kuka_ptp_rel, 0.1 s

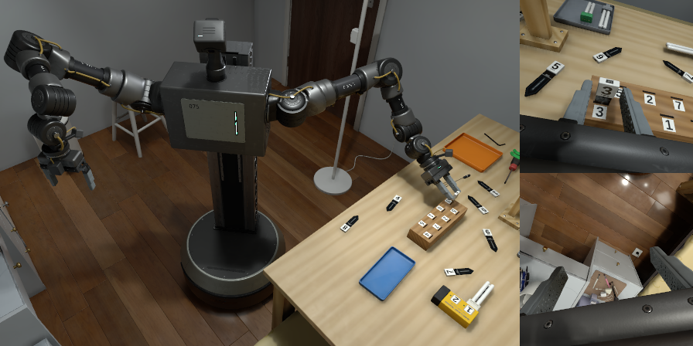R joints -32 137 44 114 -73 35 149, 451 -366 298, 0 0 -100, 0 100 0, 110. L joints 73 127 -130 94 24 -9 -77, 122 872 93, 59 65 -47, 74 -67 0, 38. Torso joints 666. Camera 1199 310 1157, -71 -10 -70, -14 99 0

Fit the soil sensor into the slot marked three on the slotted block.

L: PTP_REL {A1 -0.35, A2 0.28, A3 0.32, A4 0.31, A5 -0.05, A6 0.05, A7 0.02}
L: GRIP(59.7)
